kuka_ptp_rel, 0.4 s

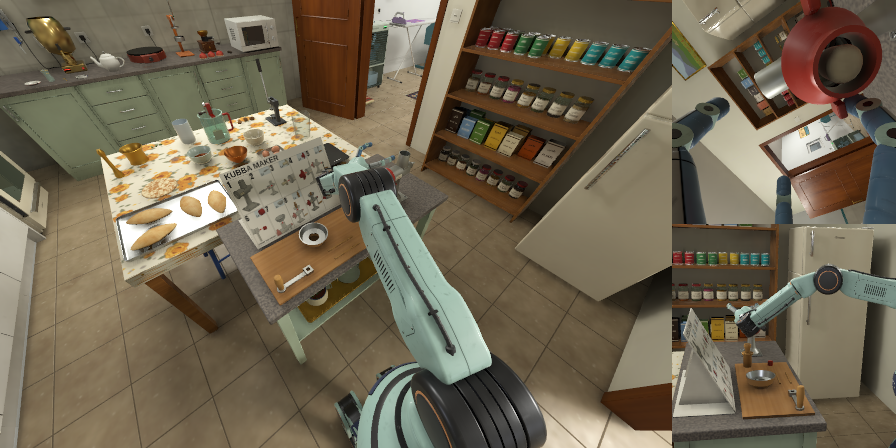R joints 9 64 57 -101 74 11, 673 -355 217, 18 -98 -1, 85 16 -50, 124, tips 0 -68 147, 64 35 146, -59 34 147. Torso joints 282. Base. Camera 42 173 731, 59 -31 -75, -47 -88 0

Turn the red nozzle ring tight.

PTP_REL {A1 1.49, A2 -10.86, A3 16.26, A4 -2.49, A5 -0.02, A6 5.77}
GRIP(120.6)
SET_index({index_x -3.2, index_y -0.6, index_z 0.7})
